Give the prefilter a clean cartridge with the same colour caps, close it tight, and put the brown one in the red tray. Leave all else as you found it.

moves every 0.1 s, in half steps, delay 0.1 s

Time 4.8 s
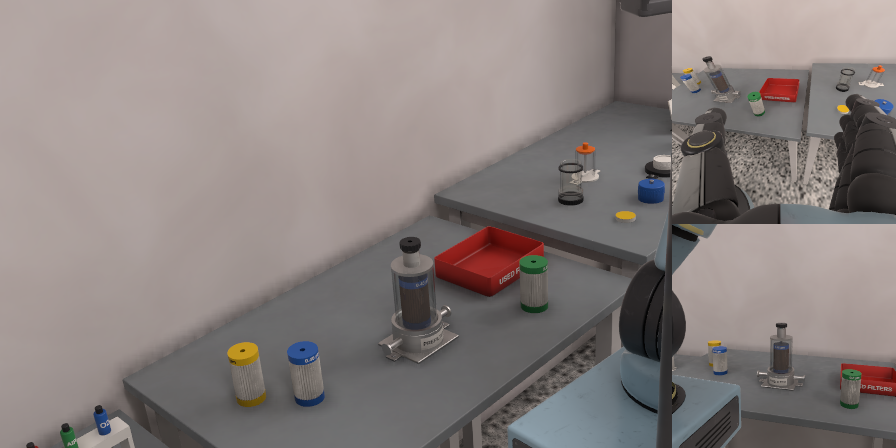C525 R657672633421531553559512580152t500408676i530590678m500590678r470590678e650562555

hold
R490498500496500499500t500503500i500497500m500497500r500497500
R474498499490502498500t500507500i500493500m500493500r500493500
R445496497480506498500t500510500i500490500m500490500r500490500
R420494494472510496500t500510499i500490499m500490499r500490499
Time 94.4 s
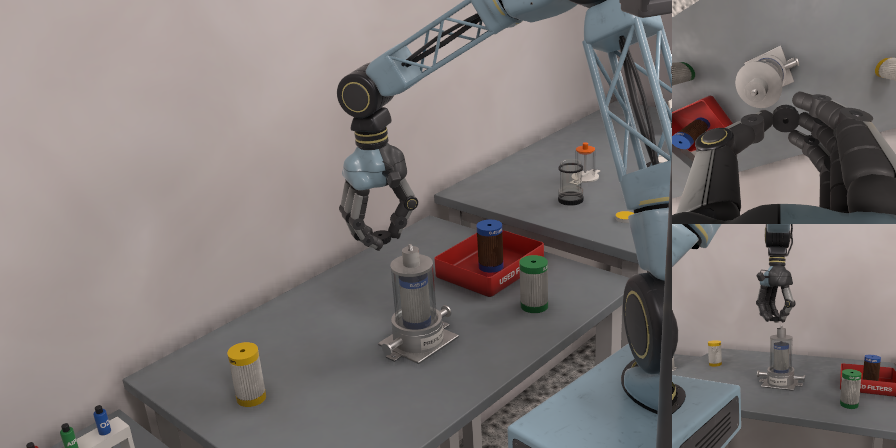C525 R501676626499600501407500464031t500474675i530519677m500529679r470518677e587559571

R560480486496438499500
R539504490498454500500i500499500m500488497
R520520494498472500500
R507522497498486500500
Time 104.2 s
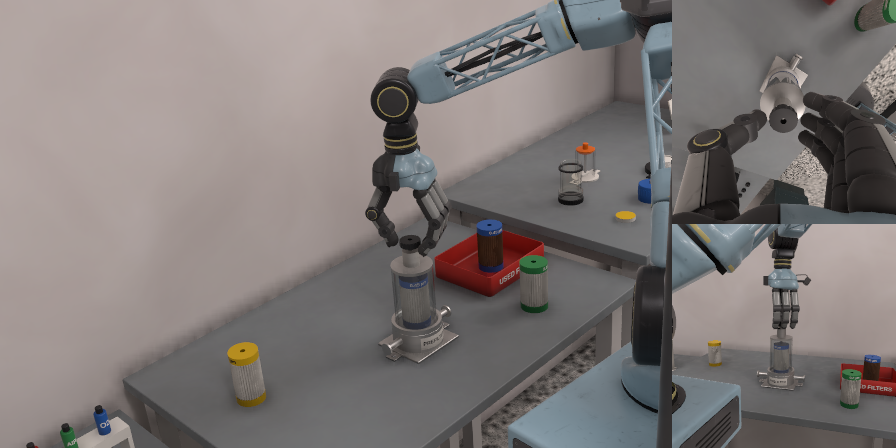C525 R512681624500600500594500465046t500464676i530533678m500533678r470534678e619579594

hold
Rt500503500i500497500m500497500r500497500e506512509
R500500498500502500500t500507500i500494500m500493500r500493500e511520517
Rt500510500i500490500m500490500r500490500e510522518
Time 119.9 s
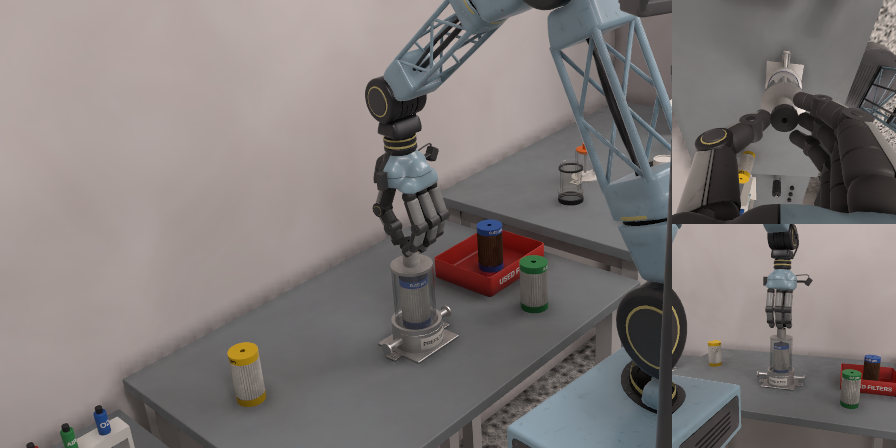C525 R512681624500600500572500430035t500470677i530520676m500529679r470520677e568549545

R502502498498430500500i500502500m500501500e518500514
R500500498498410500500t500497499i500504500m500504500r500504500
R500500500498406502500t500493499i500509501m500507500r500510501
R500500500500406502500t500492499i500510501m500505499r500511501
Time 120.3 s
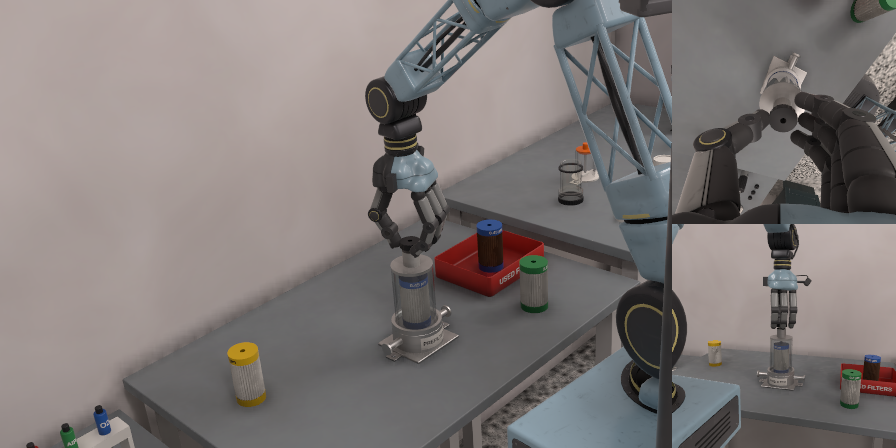C525 R512682624500600500593500464039t500468677i530523676m500531679r470522677e570549547

R500500500500406502500t500496499i500508501m500501499
R500498500500406502500t500499500r500505500
R500500500498406500500t500502500
R500500500498406500500
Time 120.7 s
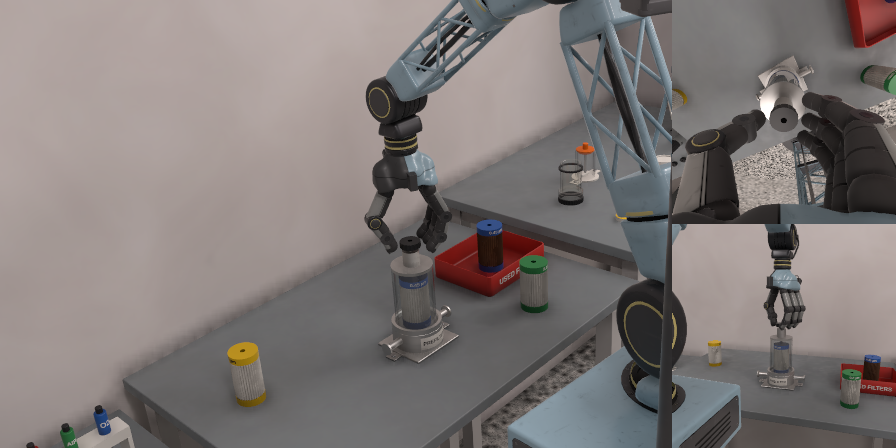C525 R512682624500600500596500529048t500463675i530532677m500535678r470532678e573549549

R500500500500406502500e521502517
R500498500500406502500
R502500500500406502500
R500500500498406502500i500501500
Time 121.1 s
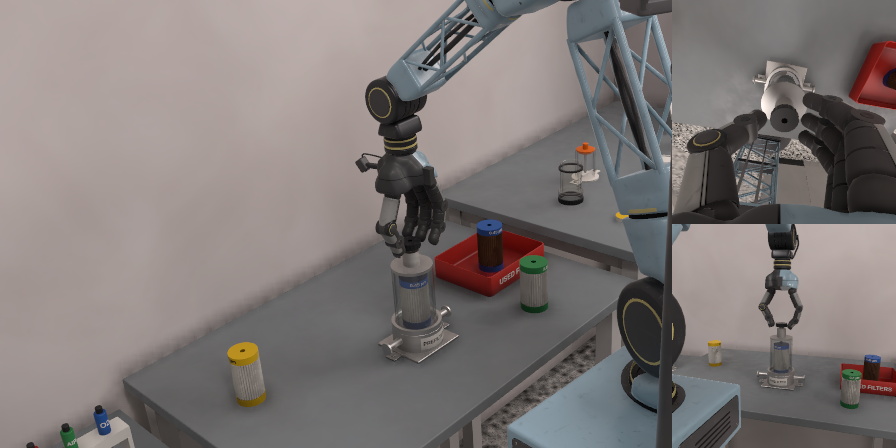C525 R512681624500600500558500581047t500464676i530533677m500534678r470534678e577550552

R500500500498406502500
R500500500500406500500
R500500500500404500500e523506517
R500500500500404502500
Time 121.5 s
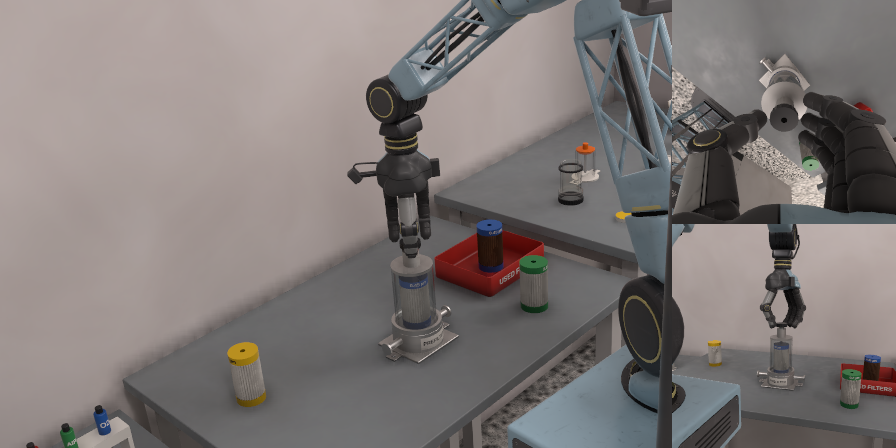C525 R512681624500600500496500600046t500464676i530533678m500534678r470534678e580550555

R502500500498404502500
R500500500498402502500
R498500500500402500500
R500500500500402500500
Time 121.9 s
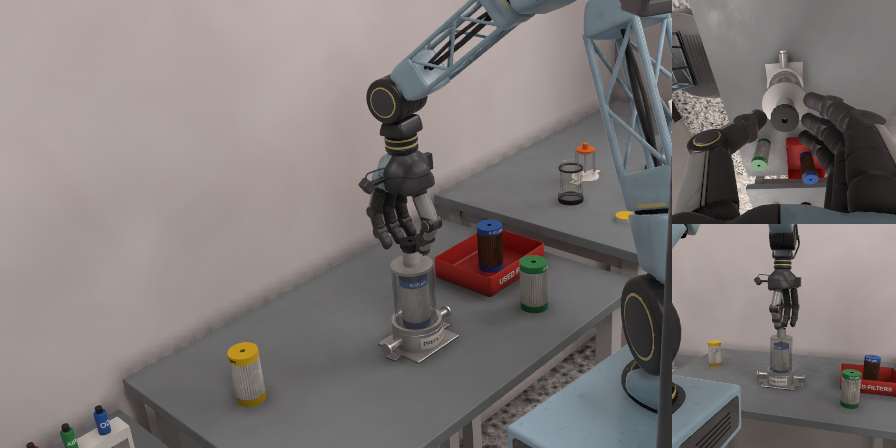C525 R512681624500600500434500575046t500464676i530533678m500534678r470534678e585552558

R500500500498402502500e529510526
R500500500498402502500
R502500500500402502500
R500500498500400500500e531514529
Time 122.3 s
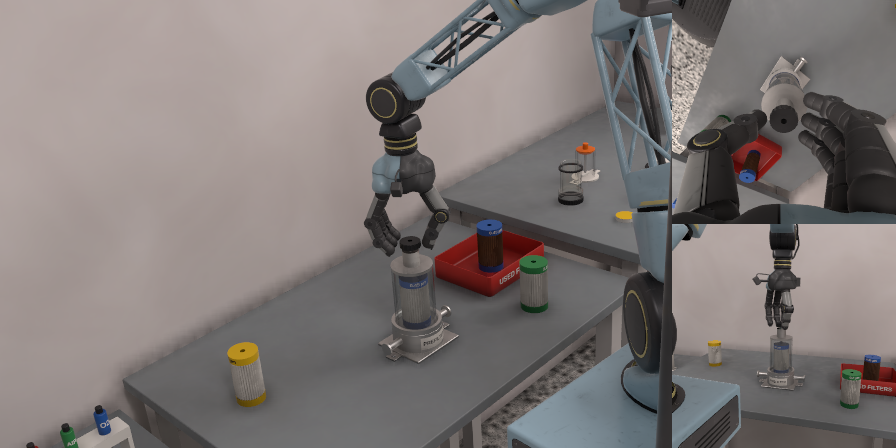C525 R512682624500600500401500517046t500464676i530533678m500534678r470534678e590553563

R498500500500398500500
R500502502498398500500
R500500500498398502500
R500498498498398502500e539526537
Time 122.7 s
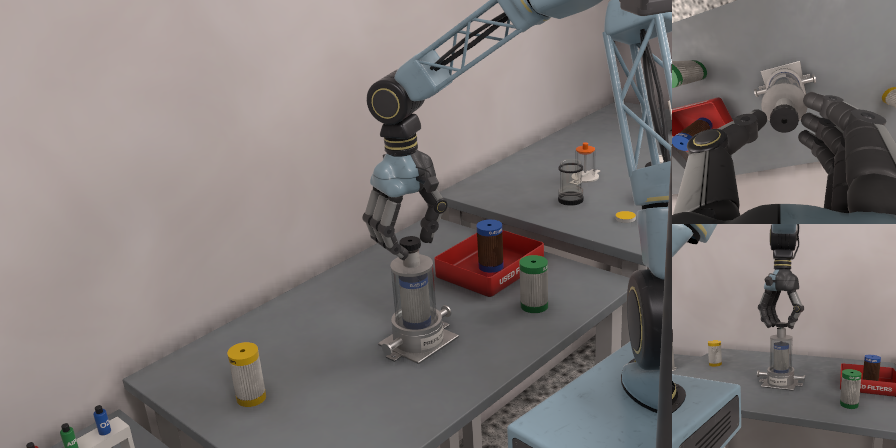C525 R512682624500600500414500449046t500464676i530533678m500534678r470534678e597557569

R502500500500398502500
R500502502500398502500
R498500500500396500500e540536545
R500500500500394500500
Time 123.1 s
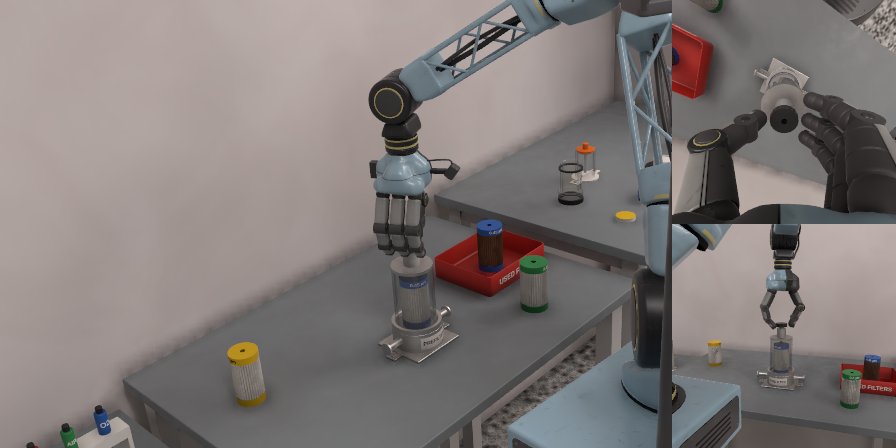C525 R512682624500600500469500405046t500464676i530533678m500534678r470534678e604562576

R500500500500392502500
R500500500498394502500
R500502500498396500500
R500502500500398500500
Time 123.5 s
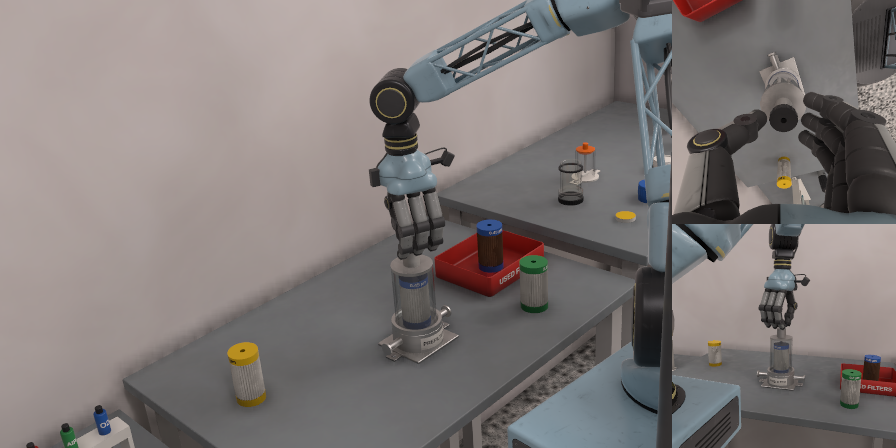C525 R512681624500600500542500409046t500464676i530533678m500534678r470534678e613570586

R498500500500398502500e533554548
R500500500500410502500
R500502500500446500500
R500500500500480500500
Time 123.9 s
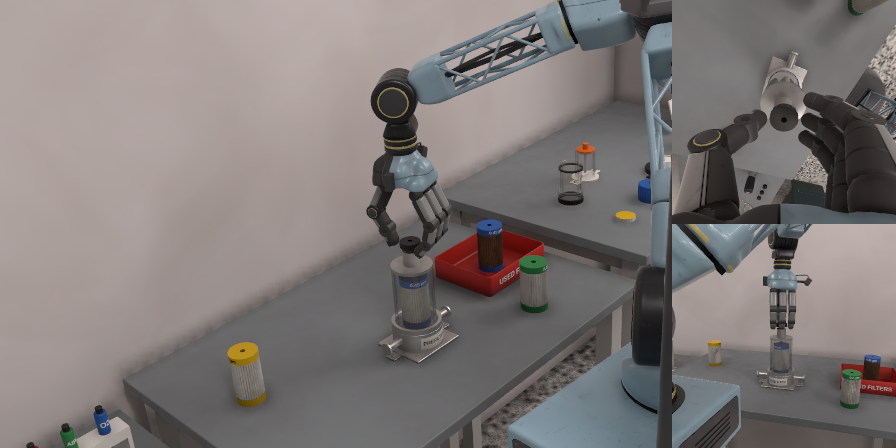C525 R512681624500600500590500456046t500464676i530533678m500534678r470534678e619580595

R498498498
hold
hold
Rt500504500i500497500m500496500r500496500
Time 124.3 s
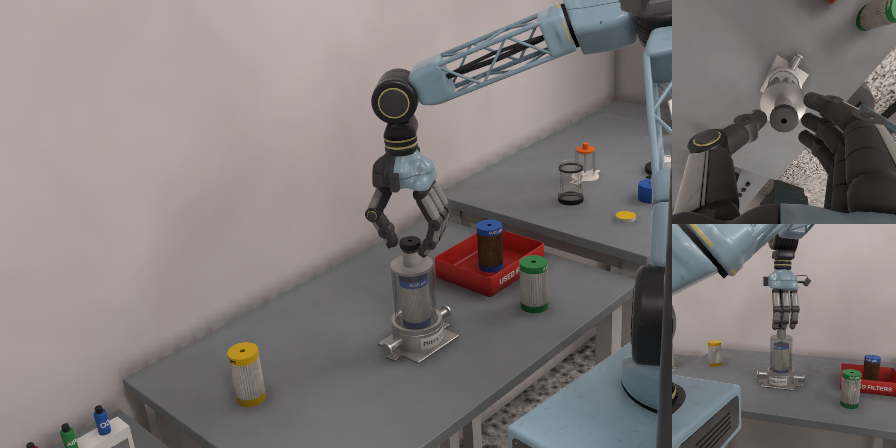C525 R512682624500600500594500465046t500464676i530533678m500534678r470534678e620582596

Rt500507500i500493500m500493500r500493500
R500500500500502500500t500510500i500490500m500490500r500490500
Rt500501500i500501500m500499500r500500501
Rt500504499i500499500m500499500r500499500
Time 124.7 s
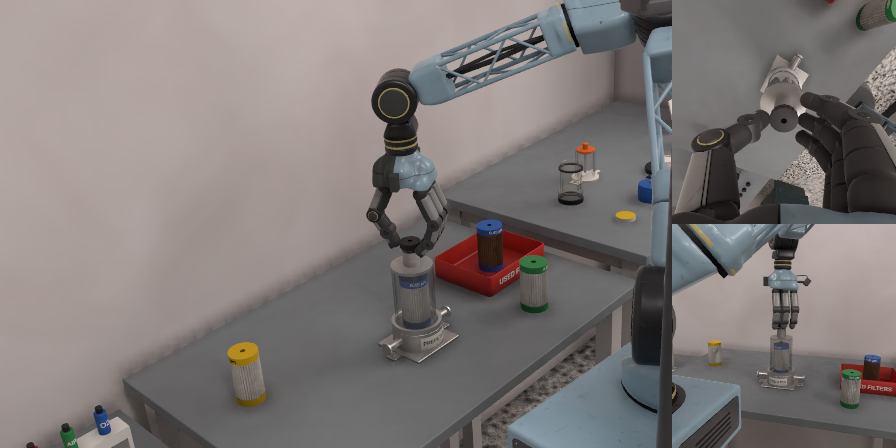C525 R512681624500600500593500464035t500470676i530528678m500528678r470528678e620581596

R500500500500502500500t500507498i500499500m500497499r500498499
R500500500500508500500t500509497i500496499m500495498r500496498
R500500500500516500500
R502500498500542498500t500508498i500497500m500494499r500497500
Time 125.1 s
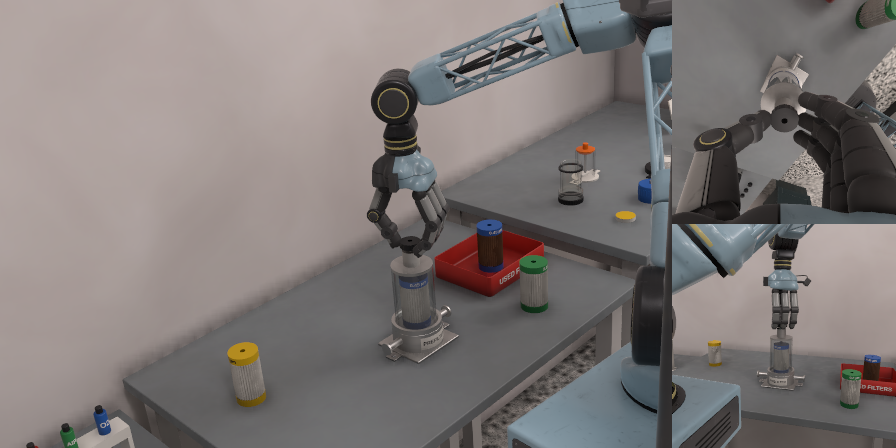C525 R512682624500600500592500462032t500472675i530526677m500528678r470525677e620581595

R502500498500574498500i500498500
R502498498500596498500r500498500e472452459
R502498498500602500500
R502500498500604500500
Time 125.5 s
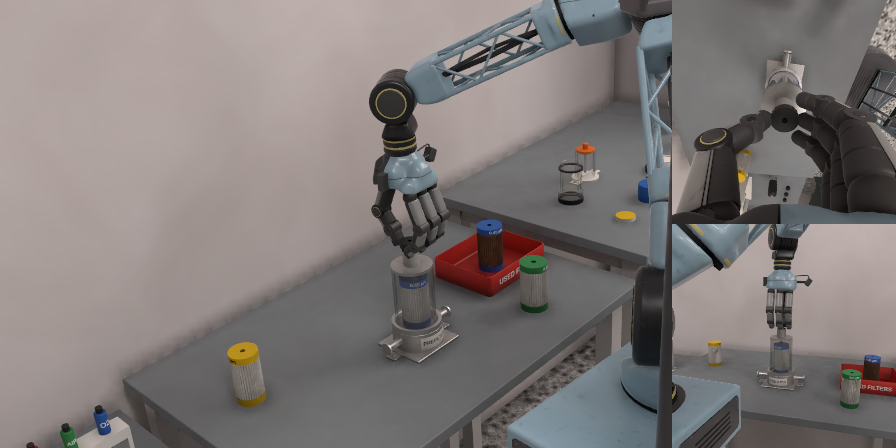C525 R512682624500600500568500427031t500472675i530524677m500527678r470523677e615574590

R502498498502606498500t500509498i500498500m500493499r500499500
R502498498500608498500e459456453
R502500498500610498500
R502500498500610498500m500493498r500499500
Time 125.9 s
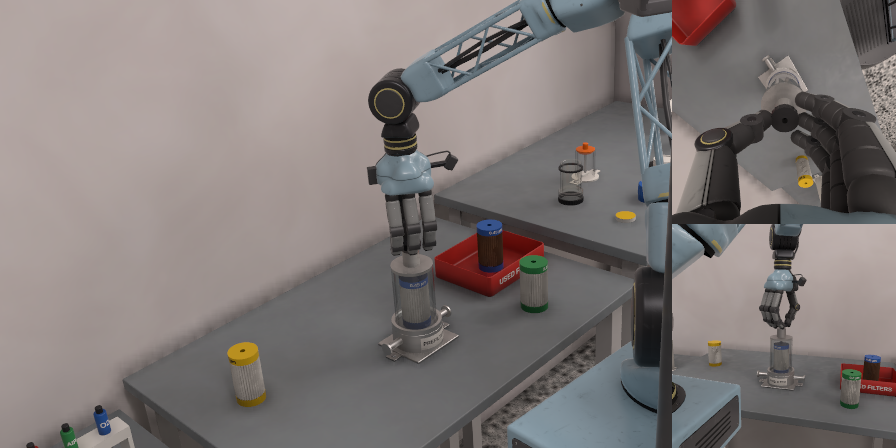C525 R512682624500600500502500400031t500472676i530522677m500527679r470522677e608565581

R501500496502608498500t500510498i500499500m500492498r500498500e460468455
R501500496502606498500
R503500496500604500500t500510497
R501500496500604500500
